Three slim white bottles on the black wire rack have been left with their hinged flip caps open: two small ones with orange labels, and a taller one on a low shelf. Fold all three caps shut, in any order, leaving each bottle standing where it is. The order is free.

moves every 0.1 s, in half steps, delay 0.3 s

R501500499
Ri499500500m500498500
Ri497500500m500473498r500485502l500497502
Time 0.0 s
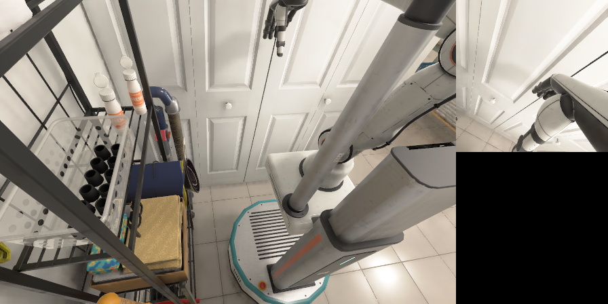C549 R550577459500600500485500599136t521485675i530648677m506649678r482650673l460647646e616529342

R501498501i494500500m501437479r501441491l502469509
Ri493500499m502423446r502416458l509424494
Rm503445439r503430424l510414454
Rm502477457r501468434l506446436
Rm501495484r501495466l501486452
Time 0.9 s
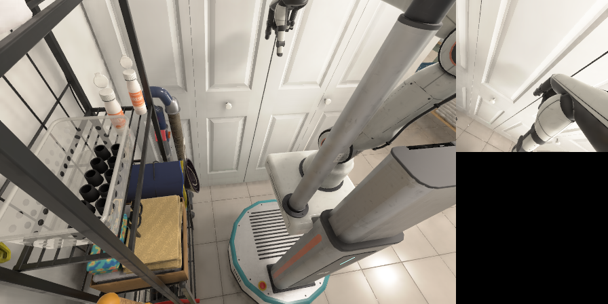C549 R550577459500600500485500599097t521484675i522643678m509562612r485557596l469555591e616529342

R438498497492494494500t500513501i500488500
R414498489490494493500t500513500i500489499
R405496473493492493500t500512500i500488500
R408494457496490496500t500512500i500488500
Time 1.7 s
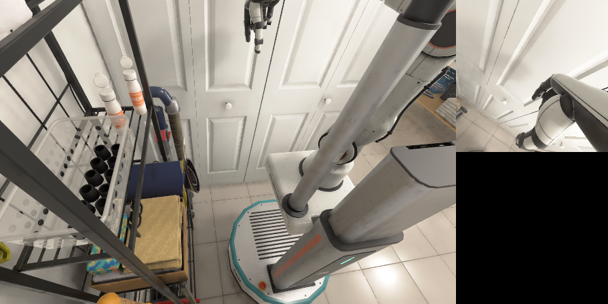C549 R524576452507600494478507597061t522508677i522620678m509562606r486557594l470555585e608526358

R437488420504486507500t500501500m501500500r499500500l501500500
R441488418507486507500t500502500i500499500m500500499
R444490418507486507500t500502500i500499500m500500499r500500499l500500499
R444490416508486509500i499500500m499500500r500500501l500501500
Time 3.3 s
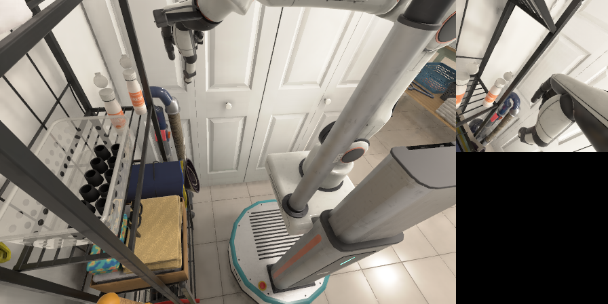C549 R467568381484596522443473578049t522518677i521614678m509562606r486557594l470556585e601525363

R428502460507488510500
R447502478504492507500
R472498490
R490498498500496503500
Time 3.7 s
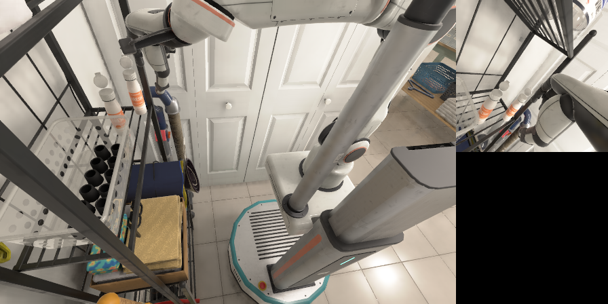C549 R450567367474593528439462570049t522518677i521614678m509562606r486557594l470556585e589526359

hold
hold
hold
R503500503
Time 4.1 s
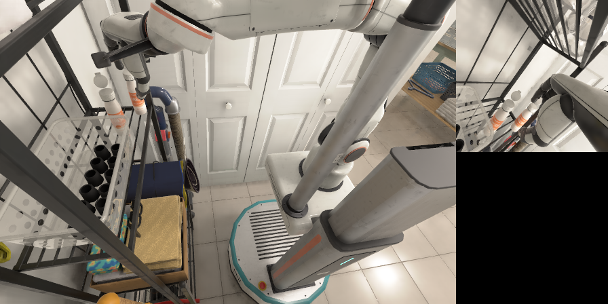C549 R444567365471592528438460567049t522518677i521614678m509562606r486557594l470556585e586527359

R500498503
R489496497499498501500
R473496492500496503500
R460496486498494504500
R454494480497492506500
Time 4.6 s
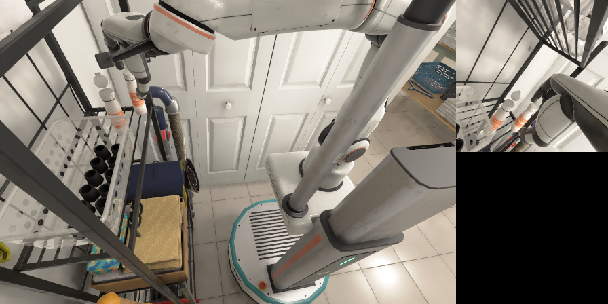C549 R443567365471592528437460567049t522518677i521614678m509562606r486557594l470556585e585527358

R464494479496494504500
R477496481496496504500
R488498487496496504500
R493502493
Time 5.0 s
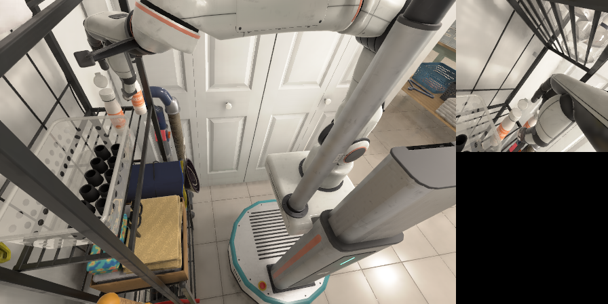C549 R434567361468591525435459565049t522518677i521614678m509562606r486557594l470556585e579528356

R497502497497500503500
R500500500
hold
hold
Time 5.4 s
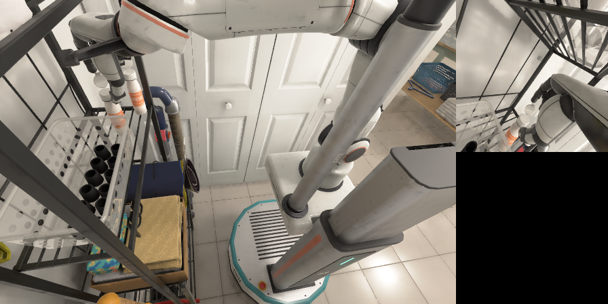C549 R431567358466591522435460564049t522518677i521614678m509562606r486557594l470556585e577529356

hold
hold
R506498503
R506496503
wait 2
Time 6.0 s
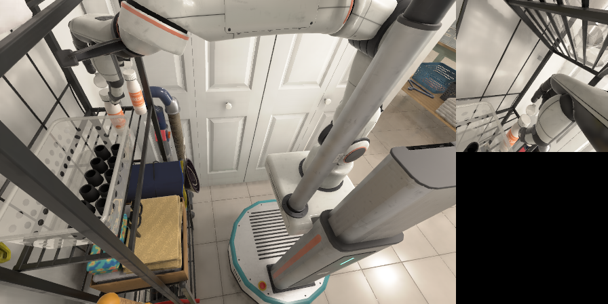C549 R431567358465591522435460565049t522518677i521614678m509562606r486557594l470556585e577529356

hold
R506500497506500503500t500504500i500497500
R507502493510500507500t500509500i500491500
R509500489511500512500t500512500i500488500
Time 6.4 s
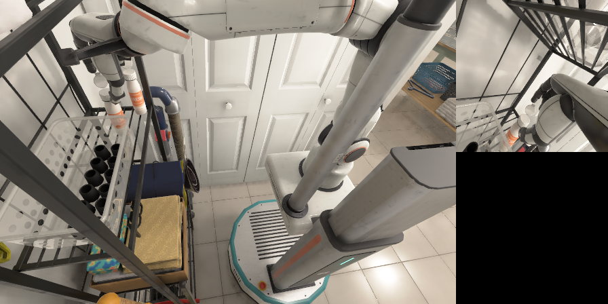C549 R431566358465591522435460565049t522518677i521614678m509562606r486557594l470556585e578529356

R512498489512500513500t500511500i500488500
R513500491514500512500t500510500i500488500
R513502491511500512500t500499500i500499500m500500499r500500499l500500499
R513502491511500512500t500499500i500499500m500500498r500500498
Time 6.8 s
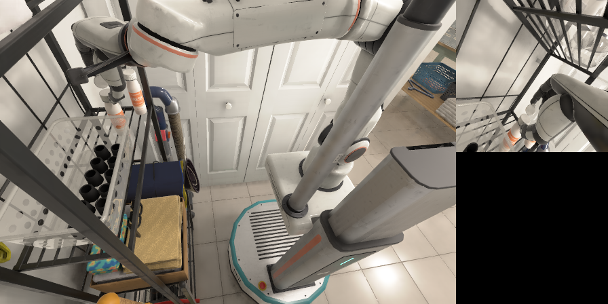C549 R432566356458586529439450561032t522529677i521603678m509562606r486557594l470556585e581528356

R513502491511500512500t500501500i500497500m500501500r500500499l501500500
R512502492512500510500t500509500i500490500m500500501r500500501
R509504495511500509500t500512500i500488500r500500501
R506502497t499508500i500489500
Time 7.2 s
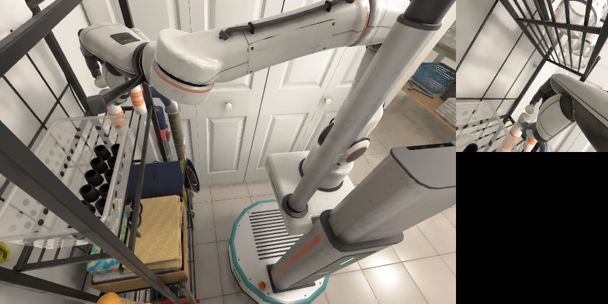C549 R434567354451579536444439556028t522531677i522599678m509562604r486557593l469556584e583527356

Rt500501499i500498499m500500499r500500499l500500499
Rt500501499i500498499m500500498r500500498
Rt500501500i500498500m499500500r500500501l500499500
Rt500503501m500500501r500500501l500500501
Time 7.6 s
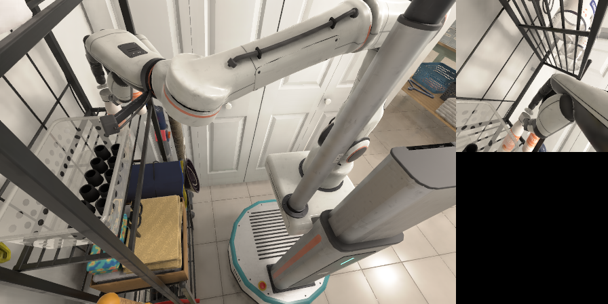C549 R435567353448575540446434553011t521542677i522586678m509562605r486557594l470556585e584527355

Rt500503500m500500501
Rt500505500
Rt500502500i500498500
R503500503m500500499r500500499l501500499
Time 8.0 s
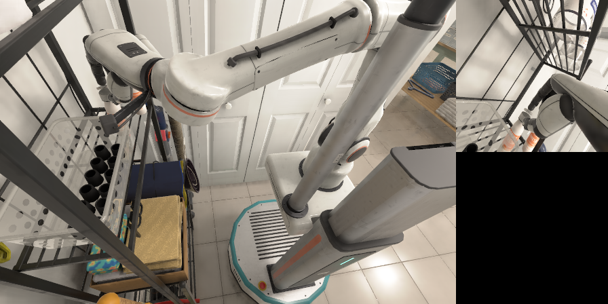C549 R435567353448575540446434553008t522544677i522585678m509562605r486557594l470555585e584527355

R503502503t500502500i500500499m499500500r499500500l501500500
R503502503i500501500m500500501r499500500
R501502501m500500501r500500501
R501502501
